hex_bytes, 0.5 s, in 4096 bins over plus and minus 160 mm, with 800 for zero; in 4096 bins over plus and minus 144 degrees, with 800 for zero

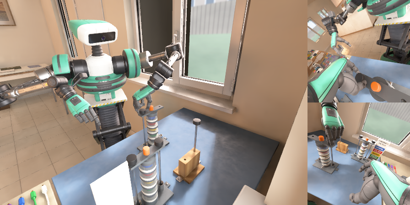R -288 349 616, 25 94 22, 68 -1 -74, 49, tips 15 3 124, 15 90 125, 6 44 75, -10 40 66, -22 39 59. L -69 335 662, -1 100 1, 100 1 4, 12, tips 23 -29 124, 15 -67 125, 7 -45 62, -10 -43 55, -22 -42 51. Base. Camera 583, -2 41 91, 100 5 0

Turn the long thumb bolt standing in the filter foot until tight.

8008008008008008007E48008008008008008008008008008008008008008008007FD8027FF8018007FCD798699968967B263D8B5800800800800800800800800800800800800
